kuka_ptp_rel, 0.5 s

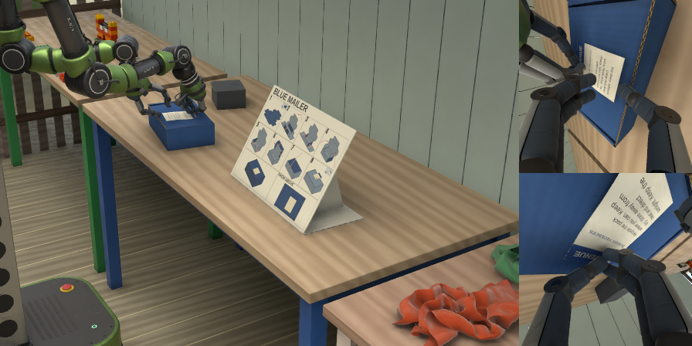R joints -18 12 81 -15 -68 -87, 601 -11 95, 22 54 -82, -50 78 38, 0, tips 0 -6 143, 12 5 145, -12 3 146. L joints -31 -2 102 -1 -96 21, 500 11 113, 69 -13 -72, -71 13 -70, 27, tips 0 24 146, 12 -20 146, -12 -20 147. Torso joints 735. Base. Camera -510 -2223 995, 48 77 -42, 85 -53 0

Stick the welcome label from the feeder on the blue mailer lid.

L: PTP_REL {A1 -0.78, A2 -1.60, A3 1.78, A4 -0.61, A5 0.40, A6 0.66}
L: GRIP(24.4)
L: SET_thumb({thumb_x 0.0, thumb_y -1.3, thumb_z -0.6})
